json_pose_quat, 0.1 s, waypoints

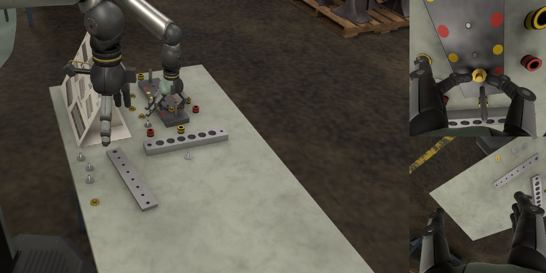R 487 -274 417, 0 0 -100, 0 100 0, 126, tips 0 -75 145, 23 74 147, 0 74 147, -23 74 147. L 573 349 32, 0 0 -100, 98 21 0, 22, tips 0 23 129, 23 -91 139, 0 -17 131, -23 -91 139. Base. Camera 682 -1103 1008, 2 80 -60, 100 2 6
{"right": {"position": [0.487, -0.274, 0.417], "rotation": [0.001, 0.000, -1.000, 0.000], "gripper": 0.126, "thumb": [0.000, -0.075, 0.145], "index": [0.023, 0.074, 0.147], "middle": [0.000, 0.074, 0.147], "ring": [-0.023, 0.074, 0.147]}, "left": {"position": [0.573, 0.349, 0.032], "rotation": [0.002, 0.629, 0.778, 0.002], "gripper": 0.022, "thumb": [0.000, 0.023, 0.129], "index": [0.023, -0.091, 0.139], "middle": [0.000, -0.017, 0.131], "ring": [-0.023, -0.091, 0.139]}, "base": [0.000, 0.000, 0.000]}

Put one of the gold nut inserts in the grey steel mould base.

{"right": {"position": [0.487, -0.273, 0.417]}, "left": {"position": [0.573, 0.349, 0.026], "gripper": 0.007, "thumb": [0.000, 0.019, 0.128], "index": [0.023, -0.092, 0.138], "middle": [0.000, -0.011, 0.128], "ring": [-0.023, -0.092, 0.138]}, "base": [0.000, -0.001, -0.001]}
